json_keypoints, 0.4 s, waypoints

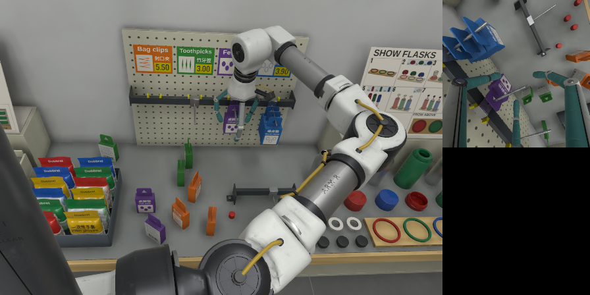R 589 -381 226, 13 -2 -99, -36 93 -7, 83, tips 0 -47 200, 44 25 199, -40 24 200. Base. Camera -147 -108 925, 66 -21 -72, -22 -97 9
{"arm": {"points": [573.1, -378.6, 344.9, 607.4, -429.1, 229.5, 570.8, -333.2, 222.5], "thumb": [0.0, -46.8, 199.7], "index": [43.7, 24.8, 199.4], "middle": [-40.2, 23.5, 200.0]}, "base": [0.0, 0.0, 0.000]}

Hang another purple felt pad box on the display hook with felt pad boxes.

{"arm": {"points": [488.0, -339.2, 346.7, 535.5, -378.9, 232.6, 468.7, -306.9, 222.5], "thumb": [0.0, -46.5, 199.7], "index": [40.0, 22.9, 199.4], "middle": [-40.3, 22.8, 199.7]}, "base": [0.0, -0.2, 0.000]}
